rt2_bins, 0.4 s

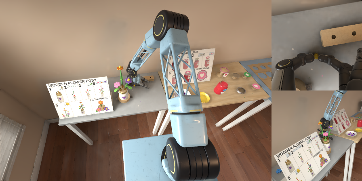R 751 105 11, 16 -6 -98, -19 -98 3, 10, tips 0 -19 158, 30 125 157, 0 14 160, -30 124 157. Base. Camera 12 194 980, 57 -8 -82, -13 -99 0

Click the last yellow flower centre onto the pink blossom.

0 128 128 129 128 128 128 255 128 128 126 128 123 132 128 126 126 128 123 132 128 128 128
